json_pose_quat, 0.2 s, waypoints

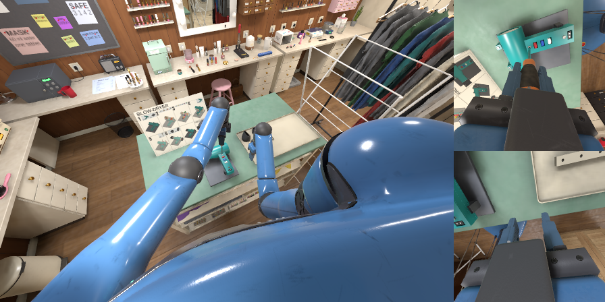R 440 -370 122, 0 0 -100, 0 -100 0, 42. L 559 -216 220, -1 1 -100, -88 47 1, 30. Base. Camera 94 -30 860, 50 -23 -83, -42 -91 0
{"right": {"position": [0.440, -0.370, 0.122], "rotation": [0.001, 1.000, 0.000, 0.000], "gripper": 0.042}, "left": {"position": [0.559, -0.216, 0.220], "rotation": [0.002, 0.516, -0.856, -0.005], "gripper": 0.030}, "base": [0.000, 0.000, 0.000]}

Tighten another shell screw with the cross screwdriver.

{"right": {"position": [0.441, -0.370, 0.122]}, "left": {"position": [0.558, -0.216, 0.218], "rotation": [0.002, 0.323, -0.946, 0.001], "gripper": 0.000}}
